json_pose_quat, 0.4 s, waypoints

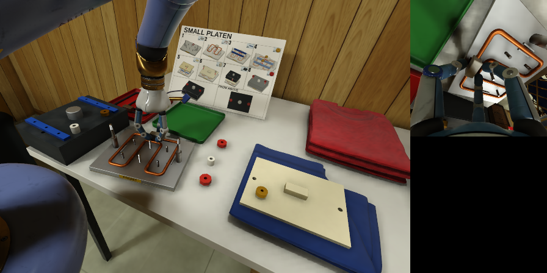R 507 54 39, -10 -2 -99, -97 -20 10, 26, tips 0 -32 146, 14 8 147, -14 8 146. Camera 109 -271 416, 74 30 -60, 42 -90 7
{"arm": {"position": [0.507, 0.054, 0.039], "rotation": [0.039, 0.773, -0.632, -0.035], "gripper": 0.026, "thumb": [0.000, -0.032, 0.146], "index": [0.014, 0.008, 0.147], "middle": [-0.014, 0.008, 0.146]}}

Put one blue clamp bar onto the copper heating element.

{"arm": {"position": [0.498, 0.069, 0.092], "thumb": [0.000, -0.032, 0.147], "index": [0.014, 0.007, 0.146], "middle": [-0.013, 0.007, 0.147]}}
